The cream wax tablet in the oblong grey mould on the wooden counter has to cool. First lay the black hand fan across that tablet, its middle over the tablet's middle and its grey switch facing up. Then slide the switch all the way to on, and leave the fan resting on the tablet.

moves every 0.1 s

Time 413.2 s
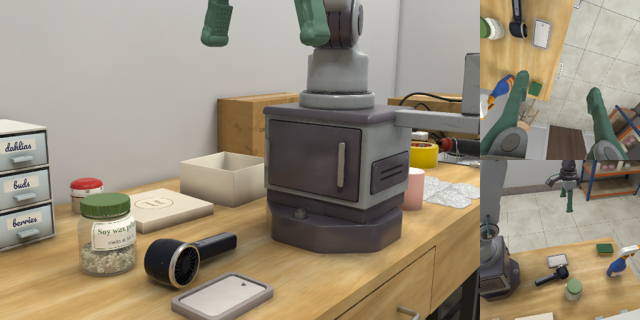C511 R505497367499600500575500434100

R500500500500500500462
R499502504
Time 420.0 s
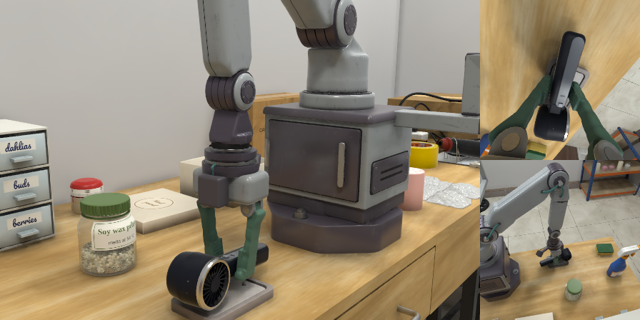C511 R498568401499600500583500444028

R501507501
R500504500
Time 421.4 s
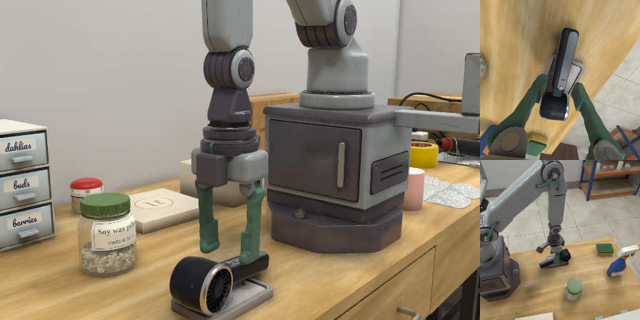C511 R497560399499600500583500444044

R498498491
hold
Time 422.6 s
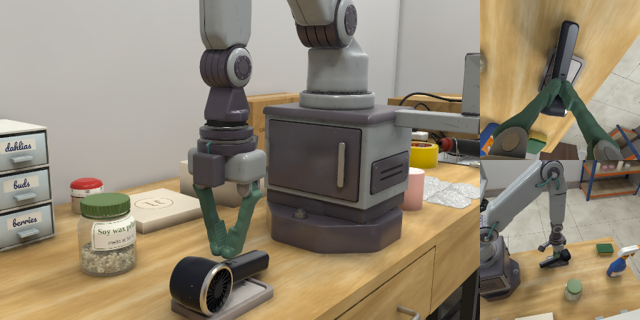C511 R497560397499600499583500444000

R502506500
R501507500
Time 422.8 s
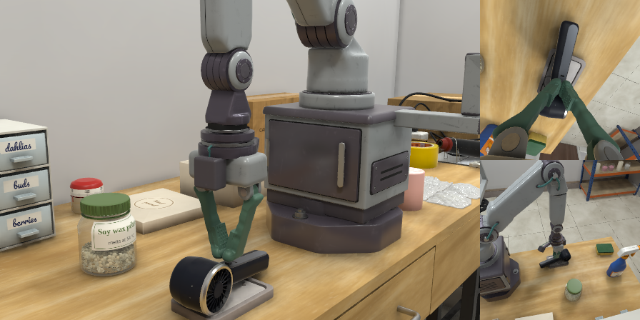C511 R497561397499600500583500444000

R500505500
R500503500
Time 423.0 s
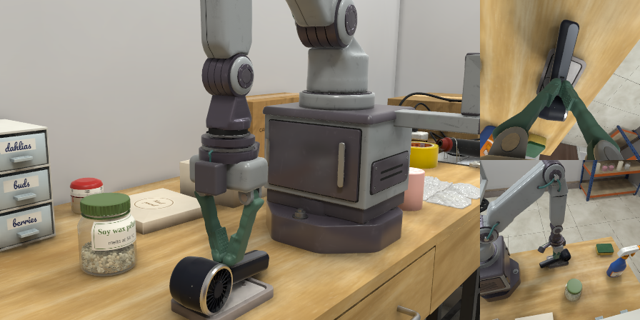C511 R497562397499600500583500444000

hold
R501502501
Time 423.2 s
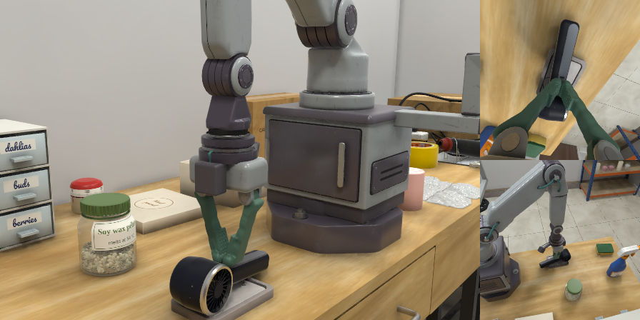C511 R497563397499600499583500444000

R502502503
R503502504
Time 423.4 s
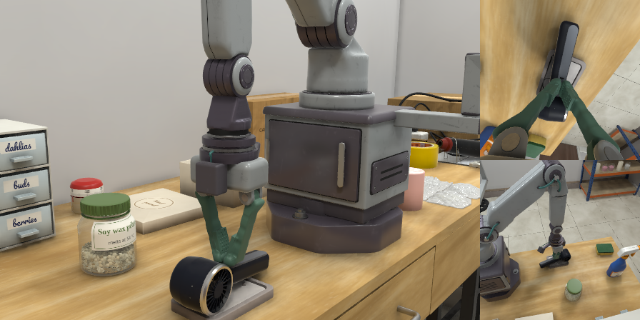C511 R498563398499600499583500444000

R502502503
hold
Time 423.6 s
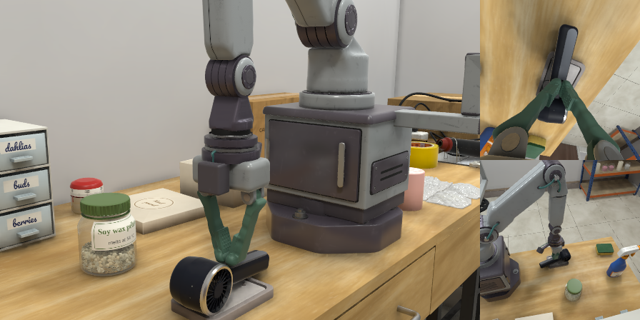C511 R498563399499600499583500444000

hold
hold
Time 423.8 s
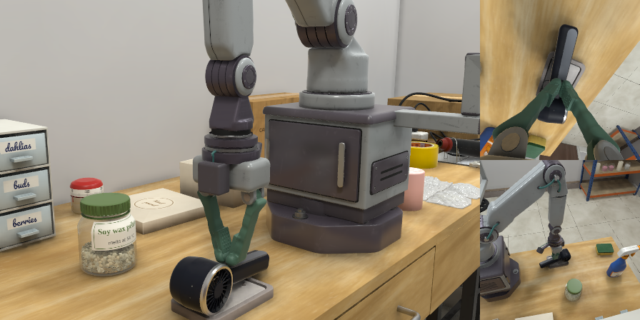C511 R498563399499600499583500444000

hold
R501496501
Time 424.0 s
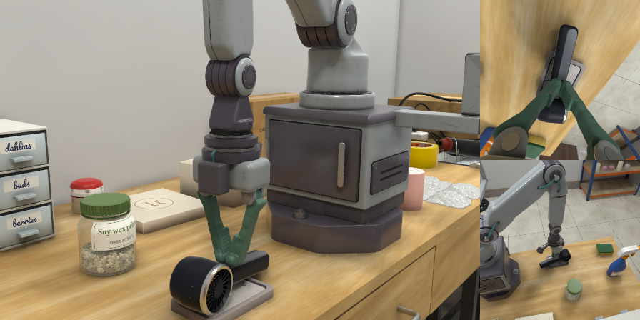C511 R498563399499600499583500444000

R501490501500500500540
R501485500500500500540
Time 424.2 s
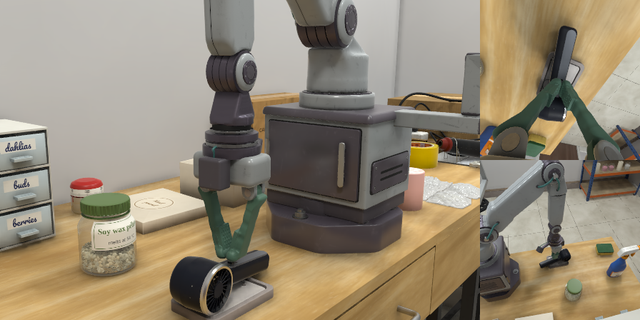C511 R498561399499600499583500444000

R500484499500500500540
R500484500500500500540
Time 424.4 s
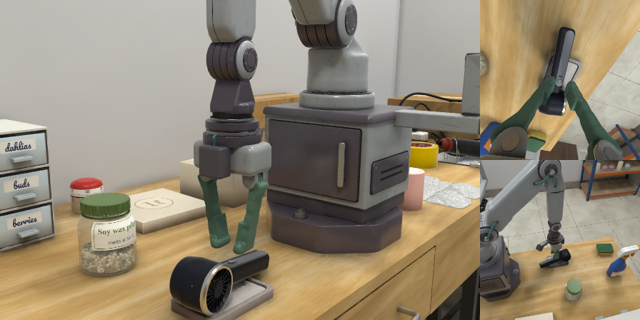C511 R499558399499600499583500444018

R499484501500500500540
R500476500500500500532
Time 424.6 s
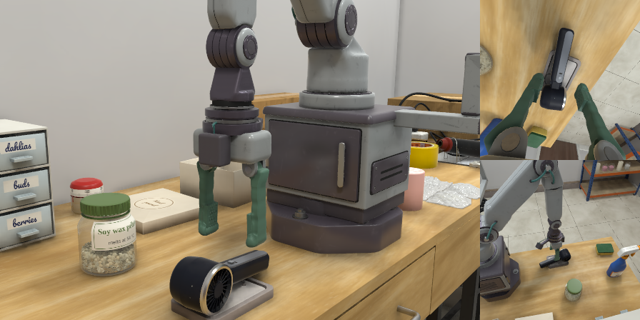C511 R498555399499600499583500444056

R500467500
R500467500
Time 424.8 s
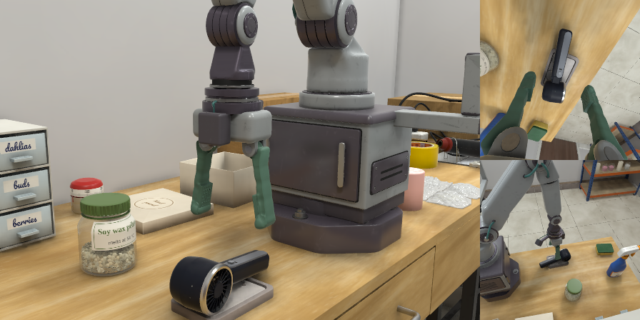C511 R498546399499600499583500444080

R500474500
R501486500
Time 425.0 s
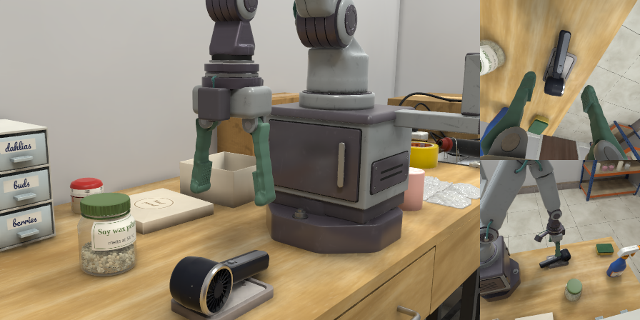C511 R498540399499600499583500444080

hold
R500500500
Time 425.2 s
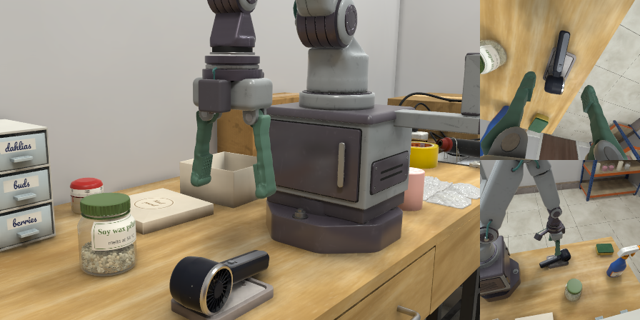C511 R498539399499600499583500444080

hold
hold
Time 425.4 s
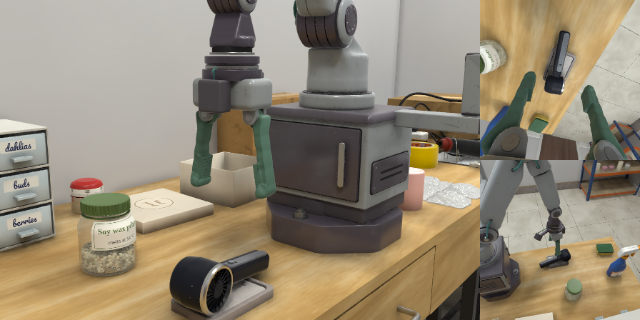C511 R498539399499600499583500444080

hold
hold
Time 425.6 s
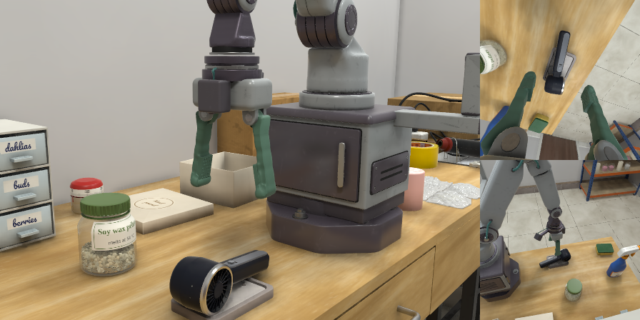C511 R498539399499600499583500444080

hold
hold
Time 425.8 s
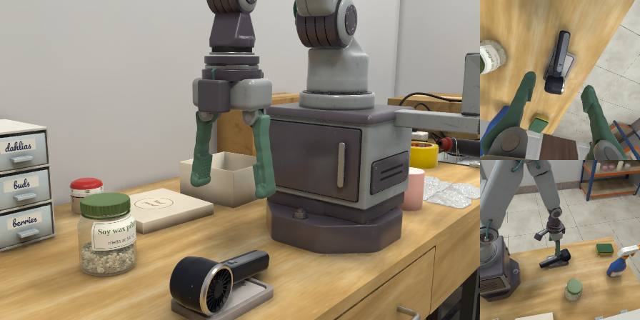C511 R498539399499600499583500444080

hold
hold
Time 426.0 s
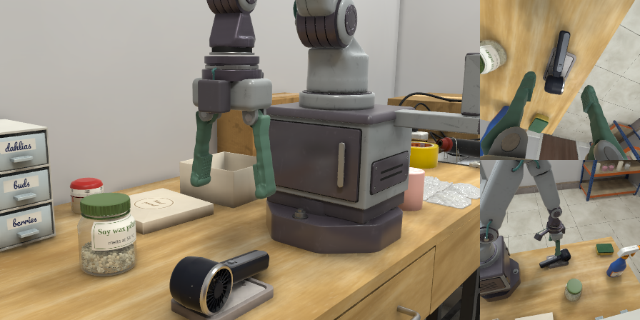C511 R498539399499600499583500444080

hold
hold
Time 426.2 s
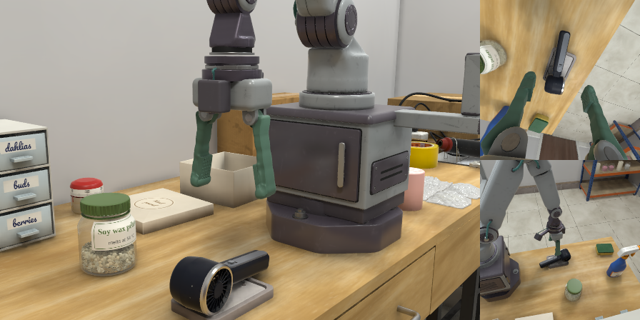C511 R498539399499600499583500444080

hold
hold
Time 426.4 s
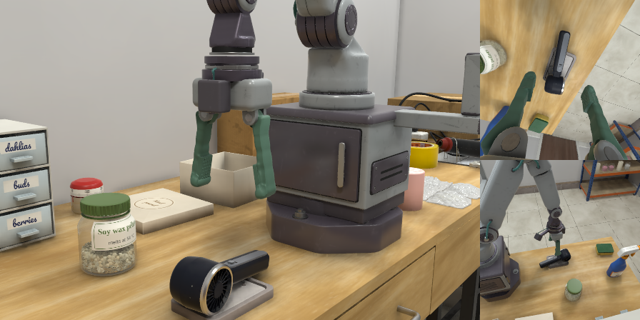C511 R498539399499600499583500444080

hold
hold
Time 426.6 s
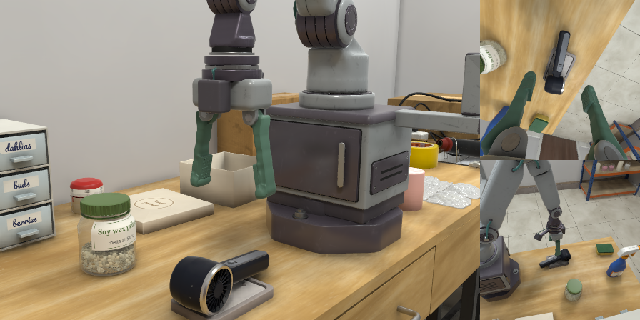C511 R498539399499600499583500444080

hold
hold
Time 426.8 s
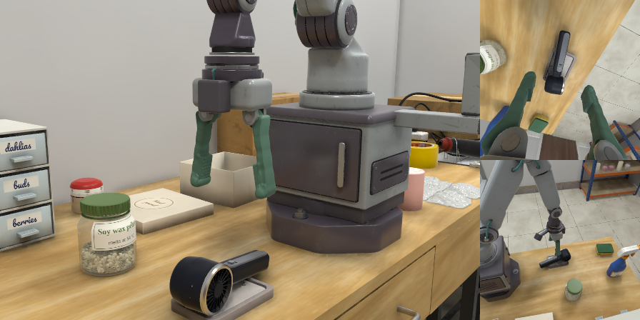C511 R498539399499600499583500444080

hold
hold
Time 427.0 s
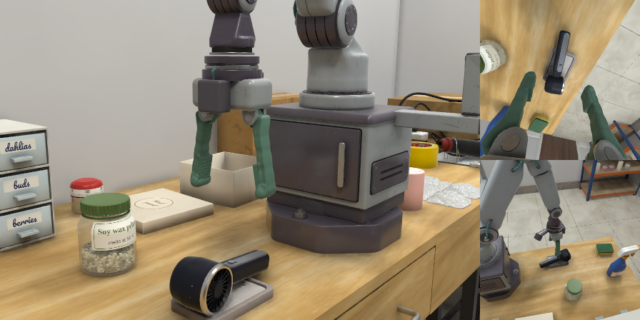C511 R498539399499600499583500444080

hold
hold
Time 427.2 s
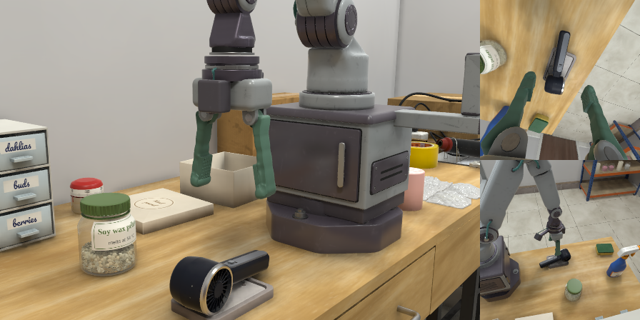C511 R498539399499600499583500444080

hold
hold
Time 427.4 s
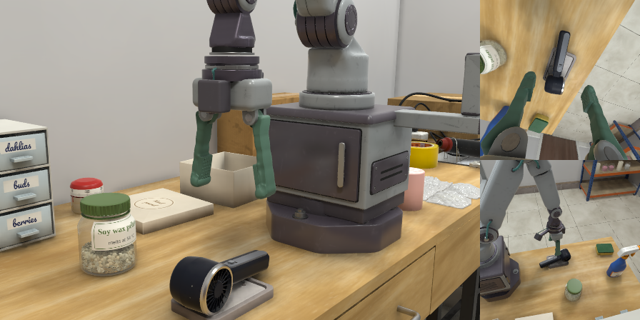C511 R498539399499600499583500444080

hold
hold
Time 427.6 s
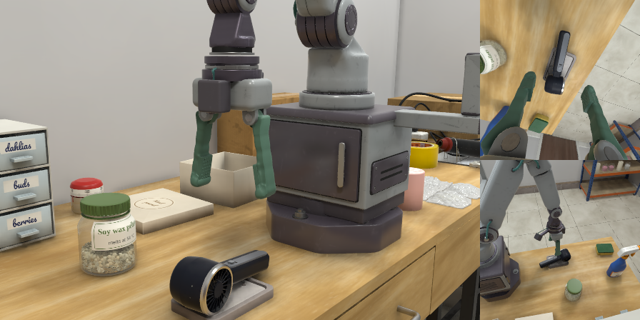C511 R498539399499600499583500444080

done
